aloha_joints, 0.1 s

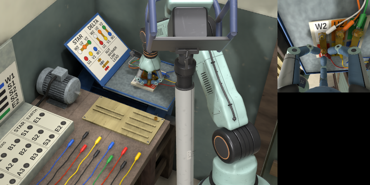R joints -7 30 88 -2 50 92, 529 63 27, 1 0 -100, 10 -100 0, 21, tips 0 -18 132, 16 11 133, -16 9 132. Torso joints 166. Base. Camera -847 685 1344, 68 -28 -67, -37 -93 2
[-0.117, 0.530, 1.533, -0.030, 0.874, 1.604, 0.15, 0.000, -0.018, 0.132, 0.016, 0.011, 0.133, -0.016, 0.009, 0.132, 0.166, 0.000, 0.000, 0.000]

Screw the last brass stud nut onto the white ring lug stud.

[-0.114, 0.527, 1.531, -0.023, 0.880, 1.170, 0.14, 0.000, -0.019, 0.132, 0.015, 0.009, 0.133, -0.016, 0.009, 0.132, 0.166, 0.000, 0.000, 0.000]
